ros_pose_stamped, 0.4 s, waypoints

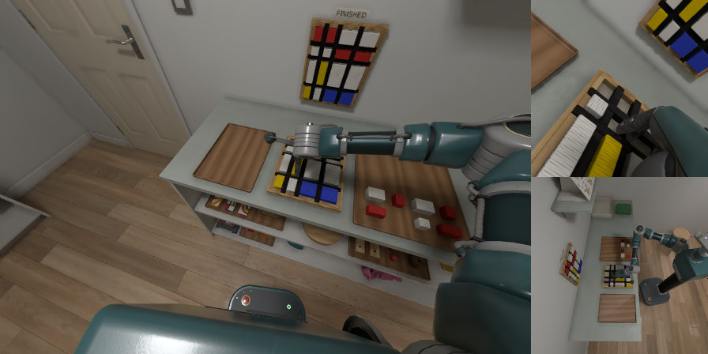R 556 -66 61, 0 -2 -100, 98 -18 1, 91, tips 15 -6 125, 24 101 126, 6 99 126, -10 41 65, -22 39 59. Base. Camera 126 6 554, 58 7 -81, 12 -99 0
pose: {position: {x: 0.5561, y: -0.0658, z: 0.0613}, orientation: {x: 0.769, y: 0.640, z: -0.006, w: 0.010}}
gripper: {position: 0.0909}
thumb: {thumb_x: 0.0151, thumb_y: -0.0058, thumb_z: 0.1248}
index: {index_x: 0.0239, index_y: 0.1008, index_z: 0.1259}
middle: {middle_x: 0.0062, middle_y: 0.0993, middle_z: 0.1256}
ring: {ring_x: -0.0101, ring_y: 0.0410, ring_z: 0.0648}
little: {little_x: -0.0216, little_y: 0.0393, little_z: 0.0587}
base: {forward: 0.0000, left: 0.0000, turn_left: 0.000}

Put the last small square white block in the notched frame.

pose: {position: {x: 0.5302, y: -0.1271, z: 0.0693}, orientation: {x: 0.769, y: 0.640, z: -0.006, w: 0.010}}
gripper: {position: 0.0583}
thumb: {thumb_x: 0.0152, thumb_y: 0.0113, thumb_z: 0.1244}
index: {index_x: 0.0238, index_y: 0.0843, index_z: 0.1255}
middle: {middle_x: 0.0062, middle_y: 0.0794, middle_z: 0.1251}
ring: {ring_x: -0.0102, ring_y: 0.0406, ring_z: 0.0657}
little: {little_x: -0.0214, little_y: 0.0395, little_z: 0.0586}
